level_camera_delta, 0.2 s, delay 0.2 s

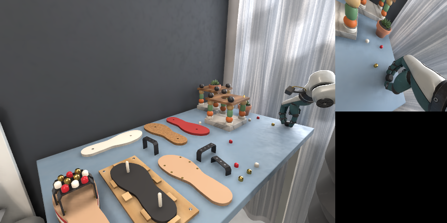R 524 328 731, 0 100 0, -6 0 100, 23, tips 15 23 124, 24 60 125, 6 63 125, -10 40 66, -22 39 59. Base. Camera 346, -1 33 94, 100 4 0

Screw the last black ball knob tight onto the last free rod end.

R500487500500499500496t500499500i499498499m500494500r500500500l500500500 B500500500
